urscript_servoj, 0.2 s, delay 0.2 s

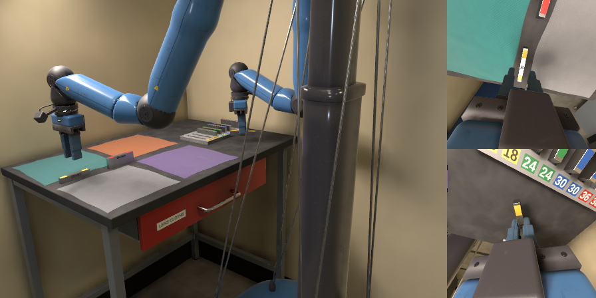R joints 8 -9 120 -2 -114 -43, 358 -262 848, -4 -3 -100, 57 -82 0, 11. L joints 16 21 89 0 -110 -103, 538 346 877, 0 0 -100, -100 -5 0, 30. Torso joints 688. Base. Camera -507 885 1210, 62 -73 -29, -77 -64 -3
servoj([0.1367, -0.1531, 2.1020, -0.0414, -1.9847, -0.7536]) # right
rq_move(224) # right
servoj([0.2789, 0.3677, 1.5507, 0.0040, -1.9184, -1.8029]) # left
rq_move(173) # left
set_torso([0.688])
set_base([0.000, 0.000, 0.0000])

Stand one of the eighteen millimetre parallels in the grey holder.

servoj([0.0609, -0.0680, 2.0233, -0.0163, -1.9922, -0.4102]) # right
rq_move(254) # right
set_base([0.000, 0.000, 0.0001])
